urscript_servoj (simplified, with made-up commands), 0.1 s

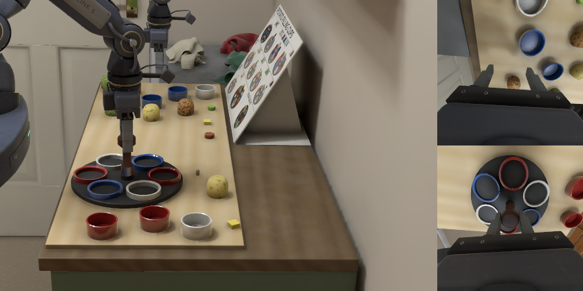R joints -18 28 -8 109 -22 48 15, 427 -158 105, 0 0 -100, 18 -98 0, 36. L joints 21 33 -6 84 -18 56 -17, 480 437 86, 0 0 -100, -1 -100 0, 72. Torso joints 528. Base. Camera 532 -1518 682, 6 92 -39, 100 -5 3
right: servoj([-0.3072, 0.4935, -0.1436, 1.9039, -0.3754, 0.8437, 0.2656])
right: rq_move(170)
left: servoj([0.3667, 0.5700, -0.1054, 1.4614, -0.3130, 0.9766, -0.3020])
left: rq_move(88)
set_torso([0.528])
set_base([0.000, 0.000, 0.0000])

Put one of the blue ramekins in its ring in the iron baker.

right: servoj([-0.3986, 0.5030, -0.2589, 1.9013, -0.3041, 0.8318, 0.6983])
right: rq_move(189)
set_base([0.000, 0.000, 0.0006])
